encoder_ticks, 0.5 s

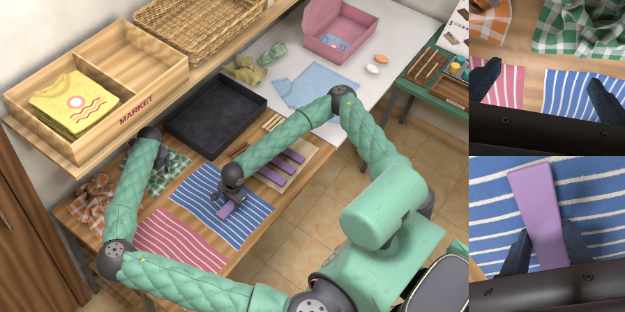R joints 79 38 -101 117 73 -79 -11, 630 -74 828, 0 -1 -100, 100 4 0, 39. L joints 87 27 -96 82 88 -82 55, 896 75 932, 0 0 -100, 0 -100 0, 110. Torso joints 696. Base. Camera -25 700 2474, 39 -46 -80, -73 -68 4
2945,2483,902,3378,2883,1151,1922,39,3037,2358,960,2978,3047,1110,2671,110,696,0,0,2048

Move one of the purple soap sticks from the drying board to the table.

2936,2482,898,3372,2872,1158,1921,30,3037,2358,960,2978,3047,1110,2671,110,696,0,0,2048
